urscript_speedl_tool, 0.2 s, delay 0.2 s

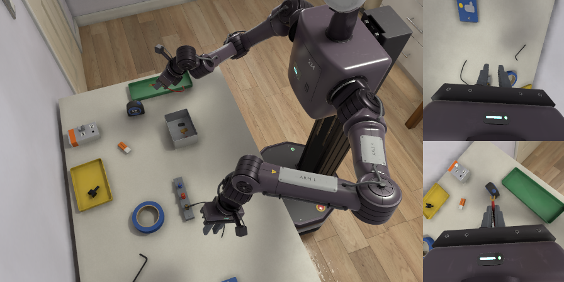R -227 1002 885, -60 79 12, 36 14 92, 5. L -23 1009 321, -36 91 -22, -89 -40 -20, 21. Base. Camera 1199, -2 85 53, 100 2 0

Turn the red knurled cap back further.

speedl(in_tool([0.147, 0.151, 0.087, -0.16, -0.13, 0.33]), a=5) # right
rq_move(255) # right
speedl(in_tool([0.000, 0.000, 0.000, 0.00, 0.00, 0.00]), a=5) # left
rq_move(207) # left
set_base([0.000, 0.000, 0.00])
